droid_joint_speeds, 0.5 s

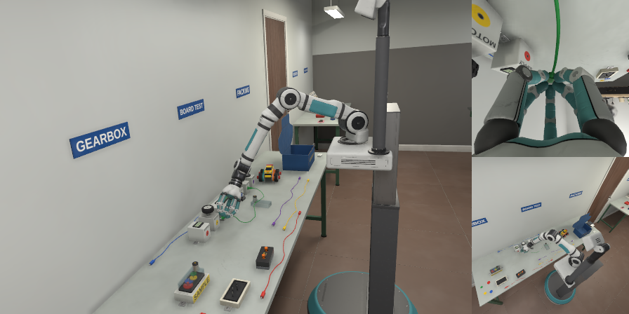R joints -27 60 88 -90 -26 18, 624 415 127, 22 61 -76, -35 78 52, 11, tips 0 -17 145, 18 -1 145, 7 9 143, -7 10 143, -11 -4 143. Torso joints 833. Base. Camera -27 1761 843, 37 -89 -28, -93 -36 -8

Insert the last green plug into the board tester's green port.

[0.18, -0.22, 0.50, 1.21, 0.13, -0.80, 1.00, 0.000, 0.004, -0.005, -0.007, 0.002, -0.005, -0.004, -0.006, -0.004, 0.006, -0.007, -0.004, 0.005, 0.002, -0.004, 0.000, 0.000, 0.000, 0.000]
